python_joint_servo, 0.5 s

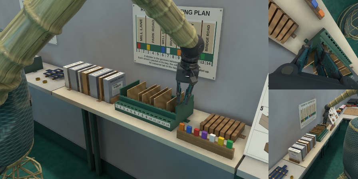R joints 139 18 22 96 -22 -48 -40, 786 -154 133, 0 19 -98, -87 49 9, 18. Torso joints 509. Base. Camera 294 -976 585, 30 87 -40, 94 -34 -3
arm.servo_j([2.418, 0.316, 0.375, 1.683, -0.392, -0.840, -0.696])
arm.gripper.move(0.018)
torso.move(0.509)
base.move(0.000, 0.000, 0.000)

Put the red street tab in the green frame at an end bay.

arm.servo_j([2.361, 0.520, 0.471, 1.655, -0.465, -0.954, -1.092])
